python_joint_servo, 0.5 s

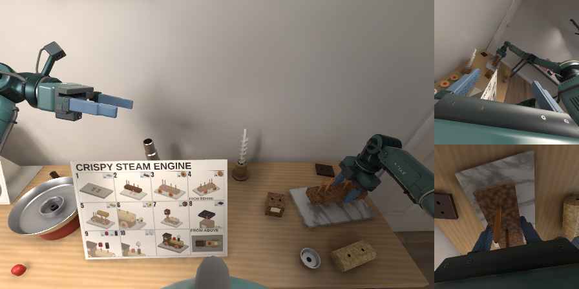R joints 46 40 -36 44 -117 85 73, 522 -441 851, -3 19 -98, -99 -12 1, 54. L joints 44 41 -13 88 -62 89 -31, 491 199 1212, 3 -96 -27, -91 -14 39, 110. Torso joints 496. Base. Head -1 41. Camera 113 -2 1432, 75 -1 -66, -2 -100 0
right.servo_j([0.810, 0.695, -0.625, 0.764, -2.048, 1.476, 1.274])
right.gripper.move(0.054)
left.servo_j([0.768, 0.723, -0.232, 1.534, -1.074, 1.553, -0.542])
left.gripper.move(0.110)
torso.move(0.496)
base.move(0.000, 0.000, 0.000)
head.move(-0.018, 0.718)

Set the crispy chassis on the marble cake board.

right.servo_j([0.798, 0.684, -0.625, 0.740, -2.042, 1.450, 1.250])
right.gripper.move(0.048)
